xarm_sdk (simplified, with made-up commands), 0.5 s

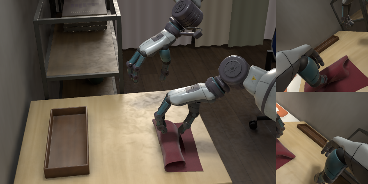R 662 84 118, 13 6 -99, 92 37 14, 79, tips 22 8 153, 30 108 154, 6 108 155. L 581 313 70, 25 4 -97, -96 -11 -26, 35, tips 21 -31 153, 30 -86 154, 6 -86 155. Camera 615 1312 757, 6 -87 -49, -100 -6 -2
right.set_servo_cartesian([662.5, 84.0, 117.7, 171.8, -0.4, 112.1])
right.set_gripper_position(567)
right.move_thumb(21.6, 8.1, 153.1)
right.move_index(30.1, 107.6, 154.3)
right.move_middle(5.6, 108.0, 154.6)
left.set_servo_cartesian([581.3, 313.1, 69.7, -165.1, 0.8, -83.5])
left.set_gripper_position(249)
left.move_thumb(21.3, -30.7, 152.8)
left.move_index(29.9, -85.9, 154.3)
left.move_middle(5.8, -86.1, 154.8)

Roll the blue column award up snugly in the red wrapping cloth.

right.set_servo_cartesian([662.0, 83.9, 117.2, 171.8, -0.4, 112.2])
right.move_thumb(21.7, 7.8, 153.0)
right.move_index(30.1, 107.9, 154.3)
right.move_middle(5.7, 108.2, 154.7)
left.set_servo_cartesian([598.4, 317.1, 70.9, -188.1, 0.6, -83.7])
left.set_gripper_position(248)
left.move_thumb(21.5, -30.9, 152.8)
left.move_index(29.8, -86.1, 154.2)
left.move_middle(5.8, -86.0, 154.8)
